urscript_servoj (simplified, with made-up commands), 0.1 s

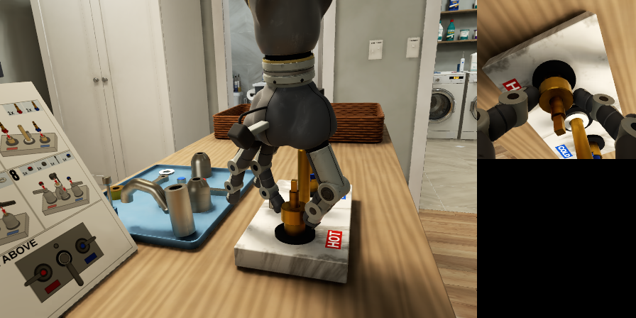R joints 6 23 33 129 -48 45 65, 452 117 921, 2 -17 -99, 93 -36 8, 35, tips 0 -31 175, 30 95 176, 0 28 179, -30 95 176. Torso joints 778. Base. Camera 327 537 1117, 43 -86 -28, -90 -43 -5
servoj([0.0970, 0.4039, 0.5680, 2.2578, -0.8357, 0.7939, 1.1271])
rq_move(196)
set_thumb([0.000, -0.031, 0.175])
set_index([0.030, 0.095, 0.176])
set_middle([0.000, 0.028, 0.179])
set_ring([-0.030, 0.095, 0.176])
set_torso([0.778])
set_base([0.000, 0.000, 0.0000])

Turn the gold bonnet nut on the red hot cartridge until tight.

servoj([0.0924, 0.4057, 0.5646, 2.2584, -0.8445, 0.7904, 1.1315])
rq_move(186)
set_thumb([0.000, -0.034, 0.175])
set_middle([0.000, 0.032, 0.179])
set_base([0.000, 0.000, 0.0001])
